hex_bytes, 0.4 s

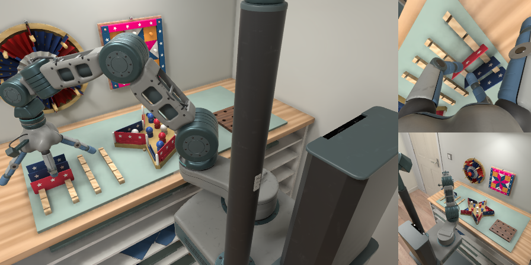R -447 549 646, 0 100 0, -57 0 83, 16, tips 0 -17 157, 124 0 138, 0 17 157, -124 0 138. Base. Camera 630, -1 55 84, 100 1 0

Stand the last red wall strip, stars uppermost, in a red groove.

8077FE83C800800800EF780082E8048008008008007B9808800800800800800800
